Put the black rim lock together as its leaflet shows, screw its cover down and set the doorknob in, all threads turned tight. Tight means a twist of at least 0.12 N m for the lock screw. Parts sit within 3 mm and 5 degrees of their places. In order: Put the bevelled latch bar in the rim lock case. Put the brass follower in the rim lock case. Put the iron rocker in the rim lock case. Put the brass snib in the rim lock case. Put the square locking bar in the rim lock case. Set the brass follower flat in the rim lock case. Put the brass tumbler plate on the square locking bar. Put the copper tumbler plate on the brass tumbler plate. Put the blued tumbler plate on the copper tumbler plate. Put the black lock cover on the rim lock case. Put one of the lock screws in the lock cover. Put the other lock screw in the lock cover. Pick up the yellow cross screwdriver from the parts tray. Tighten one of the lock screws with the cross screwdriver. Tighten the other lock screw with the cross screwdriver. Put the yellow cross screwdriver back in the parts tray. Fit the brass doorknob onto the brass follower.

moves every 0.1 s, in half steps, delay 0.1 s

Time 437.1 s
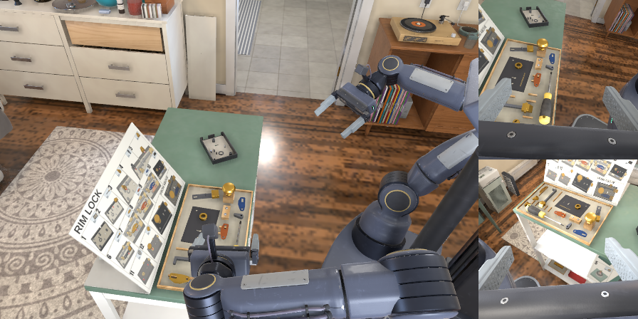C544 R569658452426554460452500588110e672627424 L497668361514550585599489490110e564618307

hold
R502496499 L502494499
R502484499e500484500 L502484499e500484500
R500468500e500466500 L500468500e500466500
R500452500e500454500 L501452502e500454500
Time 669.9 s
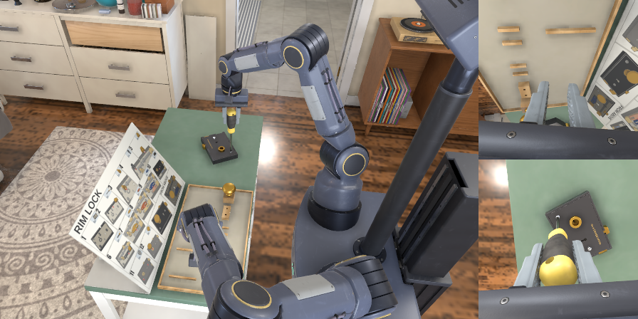C544 R498695501500600500401500512034e543597450 L476711396491586551403481515022e502627299

R502504500502624500500
R502504500502624500500
R502504502502626500500e449528457
R502504502500614500500
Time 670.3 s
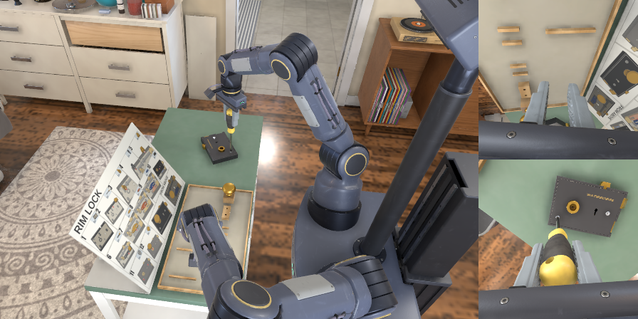C544 R497695501500600501445499584034e535600442 L476711396491586551403481515022e502627299

R502502500502576500500
R502502500502532500500
hold
hold
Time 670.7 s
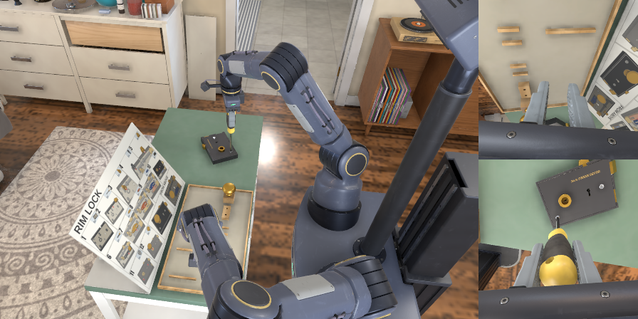C544 R497695501501600501486499599034e529604437 L476711396491586551403481515022e502627299

R502498500500496500500
R502492500500482500500
R502492500500444500500
R504494498500404500500
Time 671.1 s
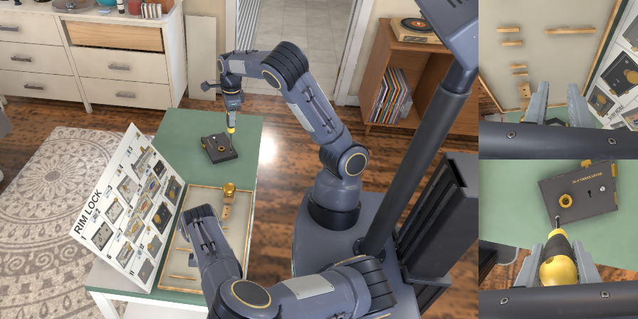C544 R497694501501600501476500597034e530603438 L476711396491586551403481515022e502627299

R504498498500384500500
R502498500500378502500e538480534
R502496500500380502500
R502498498500380500500
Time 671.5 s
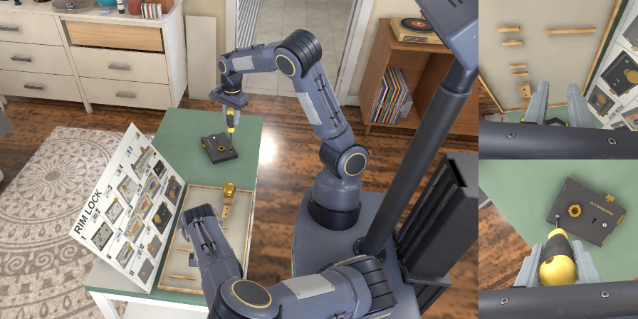C544 R497694501499600501413499550034e538599444 L476711396491586551403481515022e503627299

R502498498500378500500
R502498500500376500500
R504496500500378500500
R504498500500378500500
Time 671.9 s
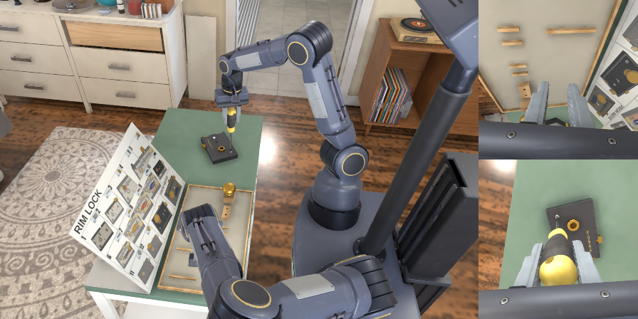C544 R498694501499600500406499465034e545596452 L476711396491586551403481515022e502627299

R504498500500380500500
R502498500500378500500
R502498498500378500500e512502521
R502498500500378500500
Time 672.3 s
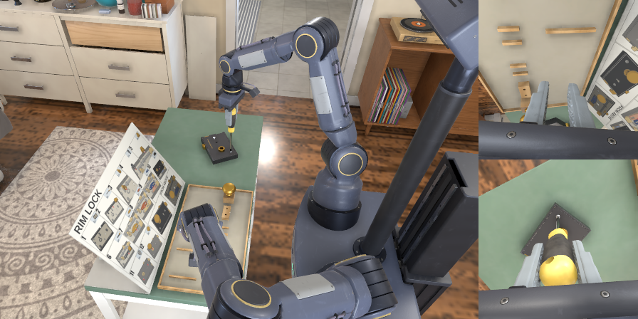C544 R498694501499600500465499406034e551596458 L476711396491586551403481515022e502627299

R502498500500378500500
R502498500500378502500
R502498500500380502500
R502498500500376500500
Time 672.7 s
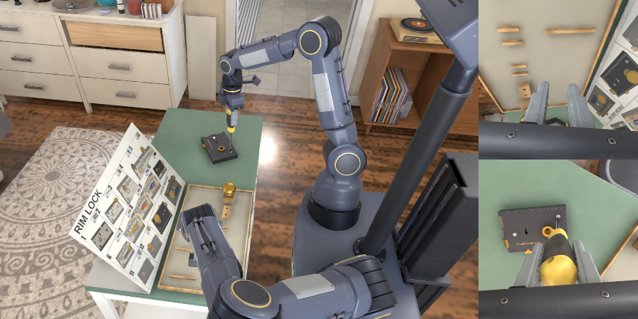C544 R498694501499600499549499413034e554596462 L476711396491586551403481515022e502627299

R502498500500380500500
R502498498500378500500
R502498498500378500500e503504510
R502498500500386500500
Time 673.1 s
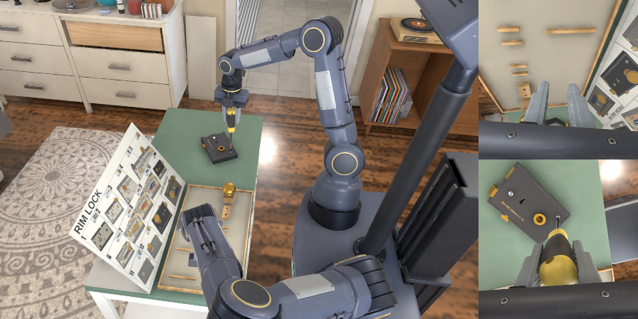C544 R498694501501600499598499481034e556597466 L476711396491586551403481515022e502627299

R500502500500434500500
R502506500500488502500
R502506498500550500500
R502502498500596500500
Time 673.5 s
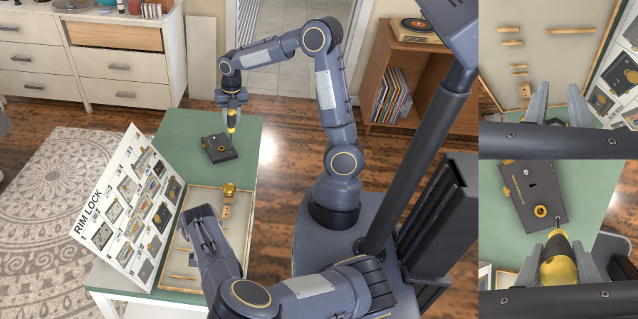C544 R498695502501600499599500515034e556598467 L476711396491586551403481515022e502627299

R502504498500620500500
R502504498500624500500
R502504498500622500500
R502504498500626500500e483496478
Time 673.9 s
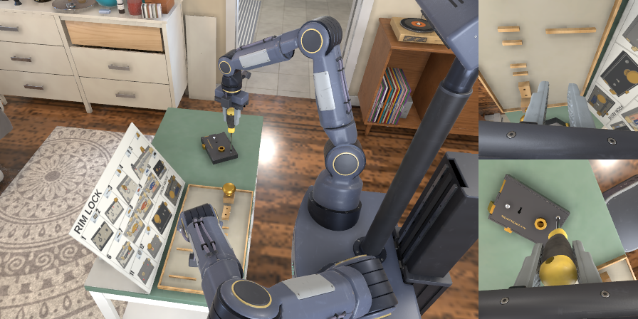C544 R498695502500600499579499439034e555597465 L476711396491586551403481515022e502627299

R502504498500626502500
R502504496500624502500
R500504498500624500500
R500504498500624500500
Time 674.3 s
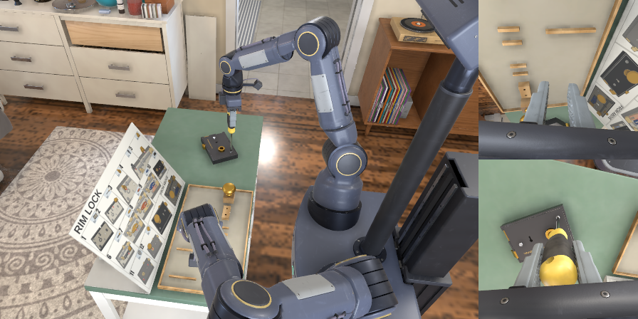C544 R498695501499600499505499400034e552596461 L476711396491586551403481515022e502627299

R500504498500626502500e477500472
R500504498502624502500
R500504498502626502500
R500504500500624500500
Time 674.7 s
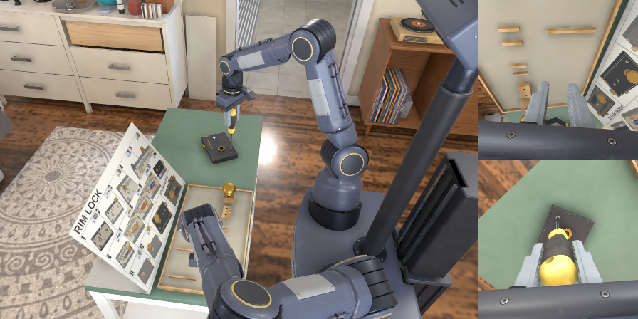C544 R498695501499600500426499432034e548596456 L476711396491586551403481515022e502627299

R500504500500622502500
R500504500502624502500e461510460
R500504500502626500500
R500504500502626500500
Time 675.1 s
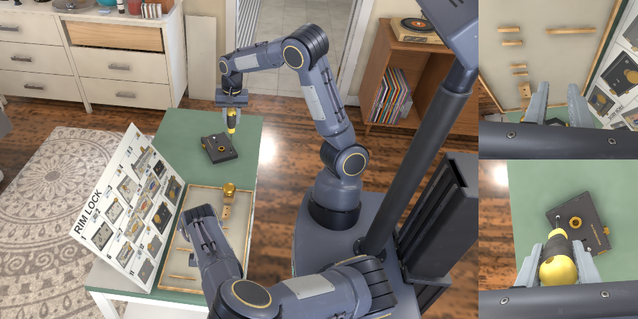C544 R498695501499600500401499512034e542597449 L476711396491586551403481515022e502627299

R500504500502624500500
R502504500502626500500
R502504500502622500500
R502504500502618500500
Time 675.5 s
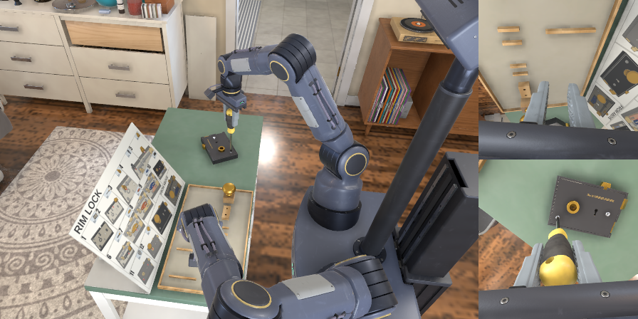C544 R497695501500600501453500588034e532601440 L476711396491586551403481515022e502627299

R502502500502578500500
R502502500500532500500
R502502502500510500500
hold
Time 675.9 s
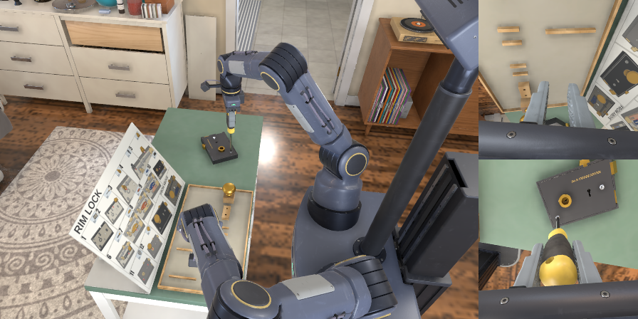C544 R497695501501600501485499599034e529604437 L476711396491586551403481515022e502627299

R502502500
hold
R502498500502496500500
R504492500500484500500e502498500
R504492500500448500500
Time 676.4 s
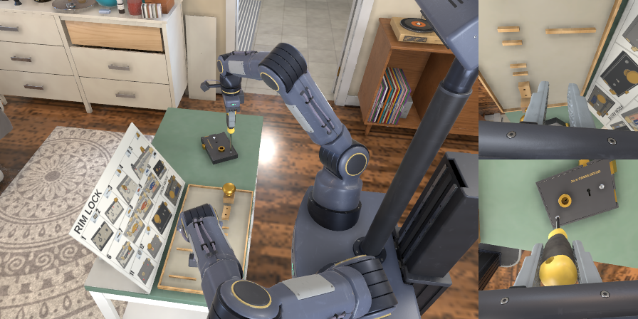C544 R497695501501600501484499599034e529604437 L476711396491586551403481515022e502627299

R504494500500412500500
R502498500500390500500
R502498500500384502500
R502498498500384502500
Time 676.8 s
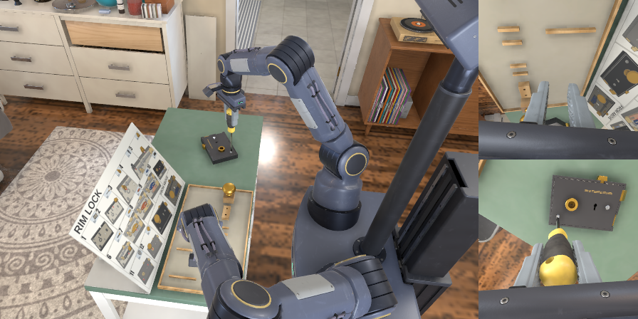C544 R498694501501600501437500577034e534600441 L476711396491586551403481515022e502627299

R502496498500386500500
R502498498500388500500
R502498500500394500500
R504502500500438500500
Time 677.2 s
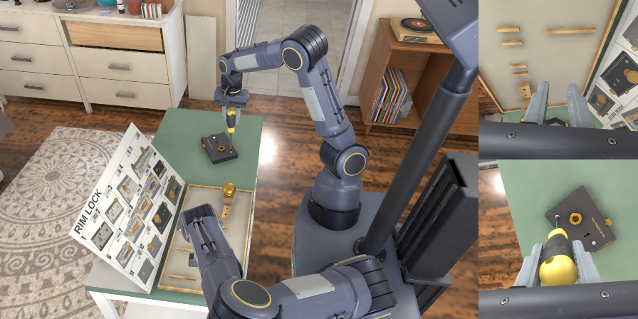C544 R497694501499600501400499506034e543597449 L476711396491586551403481515022e502627299

R502508500500490500500e490506499
R502510498500542500500e474510483
R502512498500572500500
R502512498500558500500
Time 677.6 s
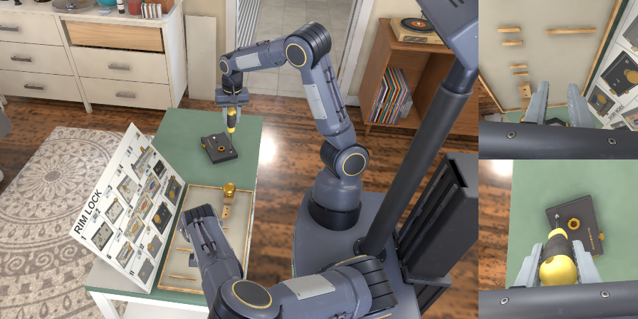C544 R498694501499600501400499491034e543597450 L476711396491586551403481515022e502627299

hold
hold
hold
R502508502500532500500
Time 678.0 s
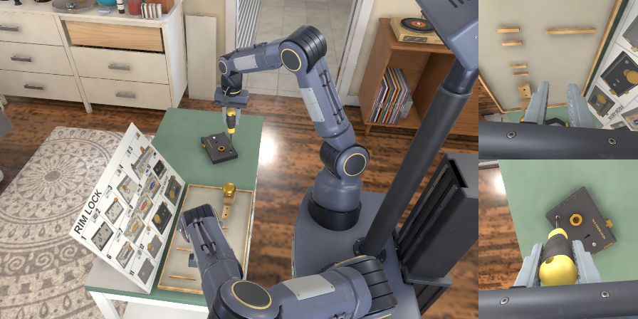C544 R498695501500600501401500515034e541598448 L476711396491586551403481515022e502627299

R500508502500560500500
R500508500502576500500
R502508500502570500500
R502508500502548502500
